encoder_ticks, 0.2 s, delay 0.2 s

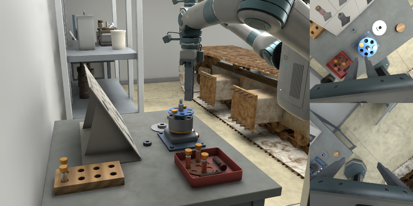R joints 145 69 -110 106 -62 114 -100, 441 -458 333, 0 0 -100, -64 -77 0, 128. L joints 120 25 -105 108 116 -81 58, 530 70 193, 0 0 -100, -33 -94 0, 26. Torso joints 641. Base. Camera 703 1032 470, -5 -95 -30, -100 6 -1
3692,2828,796,3252,1339,3345,908,128,3416,2332,853,3273,3363,1129,2704,26,641,0,0,2048

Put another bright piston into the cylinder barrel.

3692,2829,796,3251,1338,3346,907,128,3395,2464,778,3375,3284,1175,2758,26,641,0,0,2048
